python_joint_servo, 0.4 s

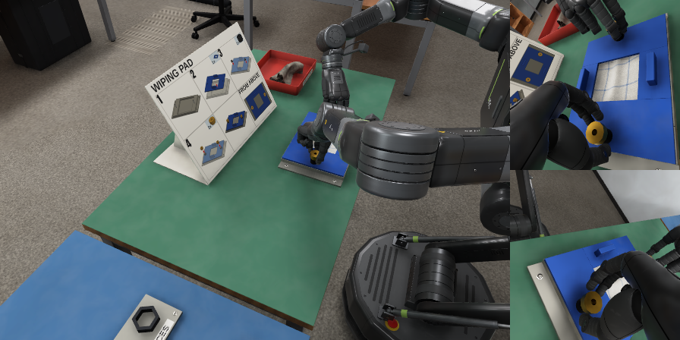R joints 99 35 -106 86 131 -68 -85, 455 -102 55, 0 0 -100, -55 84 0, 31, tips 15 24 124, 24 70 125, 6 69 125, -10 40 66, -21 39 59. L joints 115 43 -127 114 81 -26 18, 455 101 53, 0 0 -100, -54 84 0, 32, tips 15 -23 124, 23 -70 125, 6 -70 126, -10 -40 66, -21 -39 59. Torso joints 224. Base. Camera 316 836 720, 28 -65 -71, -91 -41 0
right.servo_j([1.722, 0.608, -1.856, 1.501, 2.292, -1.182, -1.490])
right.gripper.move(0.031)
right.move_thumb(0.015, 0.024, 0.124)
right.move_index(0.024, 0.070, 0.125)
right.move_middle(0.006, 0.069, 0.125)
right.move_ring(-0.010, 0.040, 0.066)
right.move_little(-0.021, 0.039, 0.059)
left.servo_j([2.004, 0.748, -2.224, 1.995, 1.409, -0.461, 0.317])
left.gripper.move(0.032)
left.move_thumb(0.015, -0.023, 0.124)
left.move_index(0.023, -0.070, 0.125)
left.move_middle(0.006, -0.070, 0.126)
left.move_ring(-0.010, -0.040, 0.066)
left.move_little(-0.021, -0.039, 0.059)
torso.move(0.224)
base.move(0.000, 0.000, 0.000)

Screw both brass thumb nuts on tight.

right.servo_j([1.696, 0.449, -1.825, 1.318, 2.276, -1.503, -1.869])
right.move_ring(-0.010, 0.041, 0.065)
left.servo_j([1.895, 0.753, -2.074, 2.126, 0.879, -0.827, 1.178])
left.gripper.move(0.031)
left.move_little(-0.022, -0.039, 0.059)
